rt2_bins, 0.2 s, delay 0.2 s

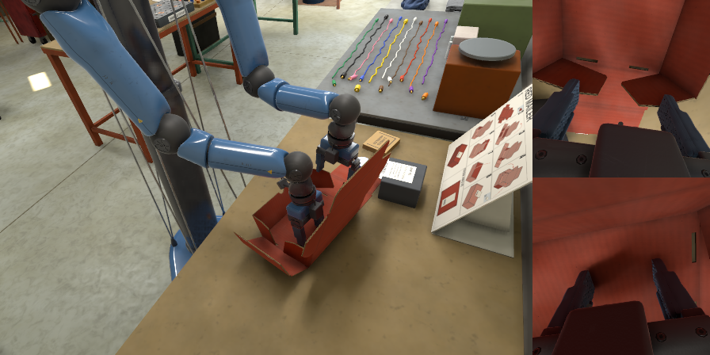R 503 23 17, 18 0 -98, 2 -100 0, 70. L 467 187 97, -7 0 -100, -100 -2 7, 94. Base. Camera 860 -445 763, -55 50 -67, 73 68 -9

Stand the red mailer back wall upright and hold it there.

0 128 128 128 128 128 128 66 127 123 124 129 131 128 0 128 128 128
